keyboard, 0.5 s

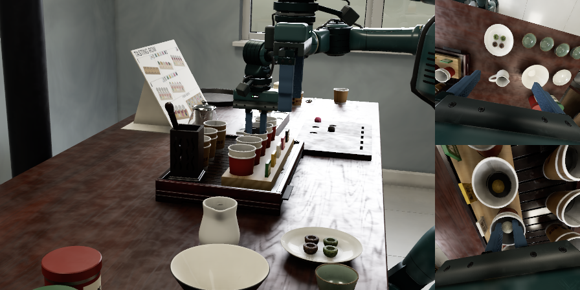R 103 365 1367, 0 100 0, -97 0 25, 21. L 124 175 911, 0 100 0, -26 0 -97, 110. Base. Camera 476, 1 27 96, 100 -2 0

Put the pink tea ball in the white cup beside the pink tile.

R> d1 r26 w1 z15
